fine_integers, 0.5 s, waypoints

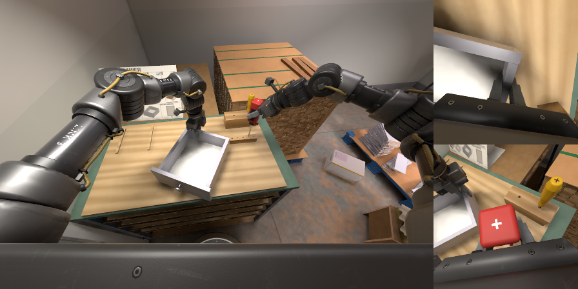R 646 -164 1080, 39 53 -75, 80 -60 -1, 42. L 631 97 957, 0 0 -100, 94 -34 0, 15. Base. Head 0 52. Camera 125 0 1514, 61 0 -79, 0 -100 0
64551,-16427,107951,-23908,-11926,-8954,4180,63120,9742,95668,25714,17991,7,1468,0,0,0,4,9086

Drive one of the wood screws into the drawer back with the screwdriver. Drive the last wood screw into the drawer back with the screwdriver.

64521,-16484,107667,-23946,-11911,-8894,3180,63085,9718,95739,25691,18152,-54,0,-4,-3,2,1,9086
